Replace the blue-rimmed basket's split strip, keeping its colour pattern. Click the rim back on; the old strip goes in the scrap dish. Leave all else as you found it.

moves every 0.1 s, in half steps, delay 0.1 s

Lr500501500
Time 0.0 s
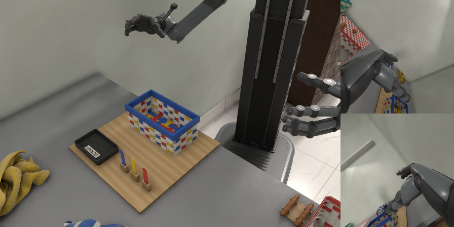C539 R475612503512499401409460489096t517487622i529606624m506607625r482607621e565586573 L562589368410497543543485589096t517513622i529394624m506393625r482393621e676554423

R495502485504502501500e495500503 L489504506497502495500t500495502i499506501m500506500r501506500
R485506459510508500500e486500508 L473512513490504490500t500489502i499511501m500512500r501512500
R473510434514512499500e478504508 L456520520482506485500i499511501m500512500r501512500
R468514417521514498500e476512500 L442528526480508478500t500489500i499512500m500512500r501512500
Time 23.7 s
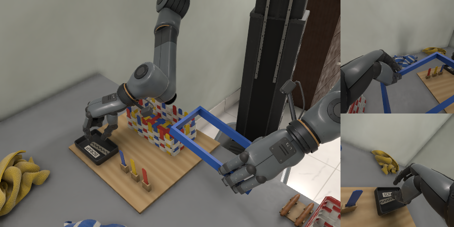C539 R444636399469595491406468487017t517523623i526569625m506544568r487541562e497585496 L527617345447581525566521573000t517458622i525440624m506441624r487443621e626545405

R555464453495496471500m500500505r500500504
R567484443494496466500m500500504
R567494443494496464500
R565494443492496464500
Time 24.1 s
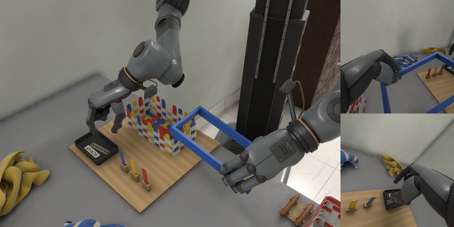C539 R457628389490599487402489485017t517523623i526570625m506544574r487540566e502583487 L527617345447581525566521573000t517458622i525440624m506441624r487443621e626545405

R560496448492496466500
R543508465494498475500
R524520480499498486500
R510516492
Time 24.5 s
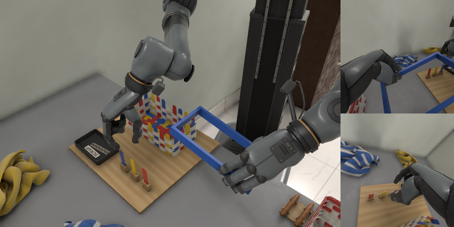C539 R469629379513598483402510483017t517523623i526570625m506544575r487540566e506580481 L527617345447581524566521573000t517458622i525440624m506441624r487443621e626545405

R502506498498500500500
hold
hold
R500498500
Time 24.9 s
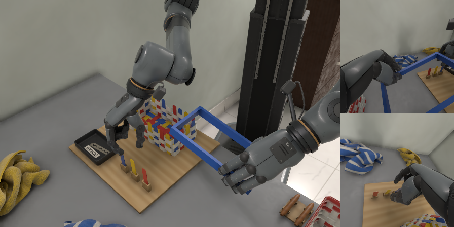C539 R469631379514597482402511483017t517523623i526570625m506544575r487540566e507580481 L527617345447581525566521573000t517458622i525440624m506441624r487443621e626545405

hold
R500504498t500502500i500497500
R499520496t500504500i499495500
R499538492
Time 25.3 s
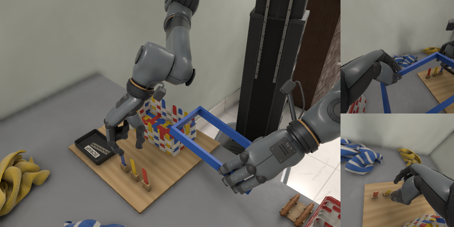C539 R469633378514597482402511483014t517525623i525567625m506544575r487540566e507579480 L527617345447581525566521573000t517458622i525440624m506441624r487443621e626545405

R500544490t500504500i499495500
R499538492t500503500i499495500
R499522494t500503500i499495500
Rt500503500i499495500
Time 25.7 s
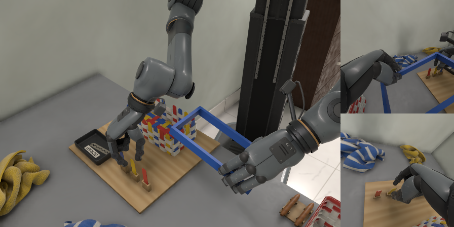C539 R469641376514597482402511483007t517529623i525561625m506544575r487540566e510577476 L527617345447581525566521573000t517458622i525440624m506441624r487443621e626545405

R500500500t500503500i499494500
Rt500504500i499494500
Rt500504500i499494499
Rt500504500i499494499 Lt506465480i498527486
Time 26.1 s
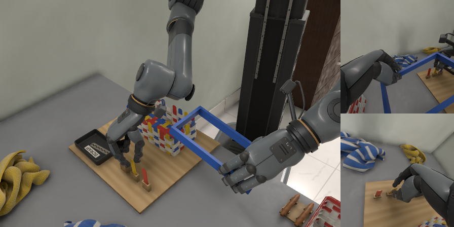C539 R469641376514597482402511483000t517533623i524555625m506544575r487540566e510577476 L527617345447581525566521573000t517458622i525440624m506441624r487443621e626545405

Rt500504500i500496500
Rt500504500
Rt500504500
Rt500501500i500498499
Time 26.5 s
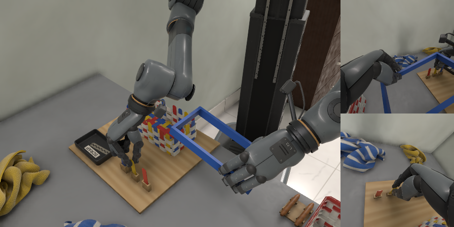C539 R469641376514597482402511483000t517537624i524551625m506544575r487540566e510577476 L527617345447581525566521573001t517458623i525440624m506442624r487443621e626545405

Rt501504499i500494498m500500499r500500499
Rm500500497r500500497
Rt501505498i500494498
Rt501506499i500494498m500500497r500500497
R500496500t501506498m500500497r500500497
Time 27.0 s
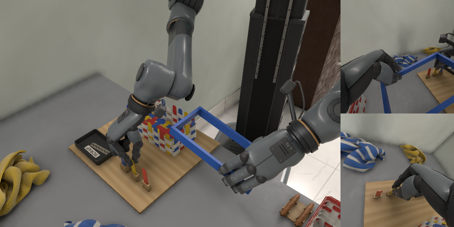C539 R469641376514597482402511483000t517537623i524550625m506544572r487540563e510577476 L527617345447581525566521573001t517458623i525440624m506442624r487443621e626545405

R500476502i500494498m500500497
R502452502t501507498m500500497r500500497
R508438510m500500497r500501498e478510520
R519432520i499494497m500500497r500501498
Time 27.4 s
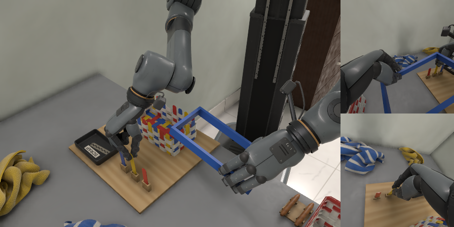C539 R470632377513597482402510483000t516537623i524549625m506544568r487541560e507578479 L527617345447581525566521573001t517458623i525440624m506442624r487443621e626545405

R529424532t501508498i499493497m500500497
R537424543i499492497r500501498
R538440562t502509497i499490496m500500498
R537464578502500498500r500501498
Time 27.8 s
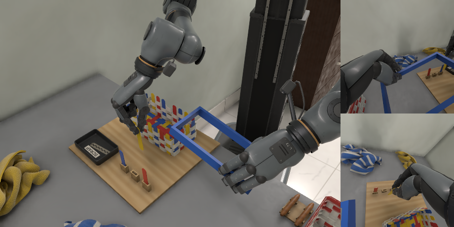C539 R477617386513597481402510483000t516538623i524549625m506544565r487542558e505585488 L527617345447581525566521573001t517458623i525440624m506442624r487443621e626545405

R533484589m500501498
R529494597e502542580
R531500599e503538584
R531502597
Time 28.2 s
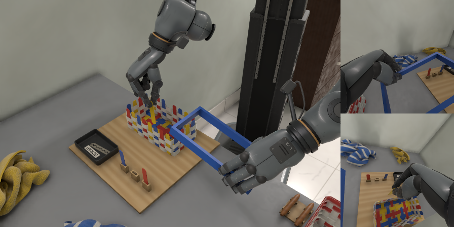C539 R484614406513597481402510483000t516538623i524549624m506545563r486542557e506595505 L527617345447581525566521573001t517458623i525440624m506442624r487443621e626544405

R531500597
R532500595
R529502589
R526508578e511512571
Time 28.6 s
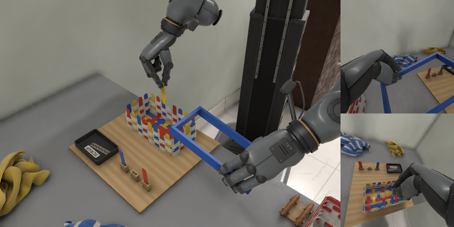C539 R491614426513597482402510483000t516538623i524549624m506545563r486542557e510601523 L527617345447581525566521573001t517458623i525440624m506442624r487443621e626545405

R516522548
R507532519
R501524504
R500510500
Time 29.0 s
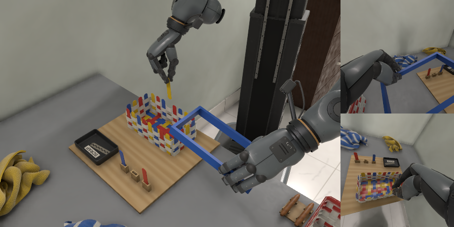C539 R493619433514597482402511483000t516538623i524549624m506545563r486542557e511602531 L527617345447581525566521573001t517458623i525440624m506442624r487443621e626545405

R500502500500500498500
hold
hold
R500502500
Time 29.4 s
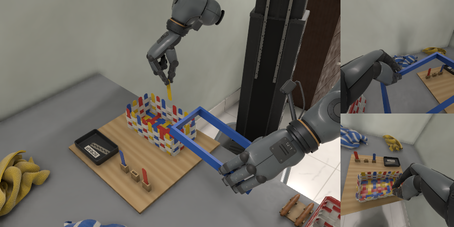C539 R493619433515597482402511483000t516538623i524549624m506545563r486542557e511602531 L527617345447581524566521573001t517458623i525440624m506442624r487443621e626545405

R502506498500500502500
R502508500499500504500
R502508500
R502508500498500502500
